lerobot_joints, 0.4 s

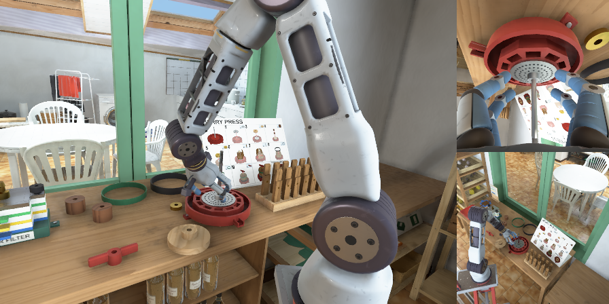R joints 29 19 132 -61 46 47, 553 -334 92, -27 -57 -77, 91 -42 0, 71, tips 18 -43 146, 18 44 146, -18 40 146, -18 -40 146. Torso joints 427. Camera 498 414 437, 2 -96 -28, -100 -4 7
{"j1.pos": 28.8, "j2.pos": 18.9, "j3.pos": 131.7, "j4.pos": -61.4, "j5.pos": 46.0, "j6.pos": 47.0, "grip.pos": 57, "thumb_x.pos": 18.0, "thumb_y.pos": -43.3, "thumb_z.pos": 146.1, "index_x.pos": 18.4, "index_y.pos": 44.0, "index_z.pos": 146.1, "middle_x.pos": -18.4, "middle_y.pos": 40.1, "middle_z.pos": 146.4, "ring_x.pos": -18.4, "ring_y.pos": -40.1, "ring_z.pos": 146.4, "t1.pos": 426.7}

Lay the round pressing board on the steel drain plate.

{"j1.pos": 11.4, "j2.pos": 20.1, "j3.pos": 131.9, "j4.pos": -50.9, "j5.pos": 52.1, "j6.pos": 54.5, "grip.pos": 68, "thumb_x.pos": 18.0, "thumb_y.pos": -50.8, "thumb_z.pos": 146.2, "index_x.pos": 18.4, "index_y.pos": 50.6, "index_z.pos": 146.2, "middle_x.pos": -18.4, "middle_y.pos": 51.1, "middle_z.pos": 146.4, "ring_x.pos": -18.4, "ring_y.pos": -51.1, "ring_z.pos": 146.4, "t1.pos": 426.7}
